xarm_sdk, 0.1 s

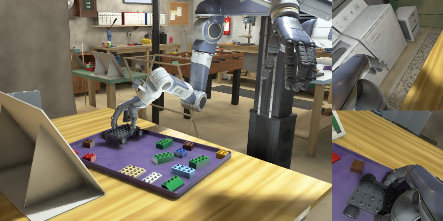R 496 -189 1024, 31 11 -94, 38 -93 1, 58, tips 15 9 124, 24 81 125, 7 82 125, -10 40 61, -21 39 55. L 406 402 1299, 15 -7 -99, -39 -92 1, 96, tips 15 12 123, 21 -106 124, 4 -106 125, -13 -107 122, -28 -104 102. Base. Camera 1008 854 1426, -54 -80 -27, -83 56 1
right.set_servo_cartesian([495.5, -188.8, 1024.3, 179.2, -19.5, 22.4])
right.set_gripper_position(512)
right.move_thumb(14.7, 8.8, 124.5)
right.move_index(23.8, 81.5, 125.3)
right.move_middle(6.6, 81.8, 125.2)
right.move_ring(-9.8, 39.8, 60.6)
right.move_little(-21.0, 39.2, 54.9)
left.set_servo_cartesian([406.1, 401.6, 1299.0, 179.6, -9.3, -22.9])
left.set_gripper_position(850)
left.move_thumb(15.0, 12.0, 123.1)
left.move_index(21.1, -105.7, 124.2)
left.move_middle(4.0, -106.2, 125.3)
left.move_ring(-12.5, -106.9, 121.6)
left.move_little(-28.2, -104.4, 102.2)
base.move(0.0, 0.0, 0.0)

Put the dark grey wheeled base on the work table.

right.set_servo_cartesian([489.3, -173.5, 1045.2, 179.1, -19.5, 27.8])
right.set_gripper_position(384)
right.move_thumb(16.7, 35.5, 120.8)
right.move_index(22.7, 67.3, 123.4)
right.move_middle(6.2, 67.7, 122.0)
right.move_ring(-9.9, 40.4, 57.9)
right.move_little(-20.7, 39.2, 53.7)
left.set_servo_cartesian([405.8, 401.6, 1299.1, 179.7, -9.3, -23.0])
base.move(0.0, 0.1, 0.0)
